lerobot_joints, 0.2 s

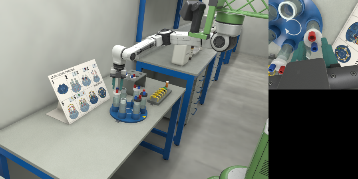R joints 11 82 -102 94 81 -78 -40, 830 274 979, 0 0 -100, 83 56 0, 36. Torso joints 535. Base. Camera 80 1342 1583, 46 -78 -42, -83 -54 10
{"j1.pos": 11.3, "j2.pos": 81.8, "j3.pos": -102.3, "j4.pos": 93.7, "j5.pos": 80.8, "j6.pos": -78.3, "j7.pos": -40.1, "grip.pos": 39, "t1.pos": 535.4, "forward.pos": 0.0, "left.pos": 0.0, "turn_left.pos": 0.0}

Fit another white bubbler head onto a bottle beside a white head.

{"j1.pos": 14.5, "j2.pos": 84.4, "j3.pos": -101.2, "j4.pos": 95.4, "j5.pos": 83.3, "j6.pos": -79.3, "j7.pos": -40.0, "grip.pos": 39, "t1.pos": 535.8, "forward.pos": 0.0, "left.pos": -0.1, "turn_left.pos": 0.0}
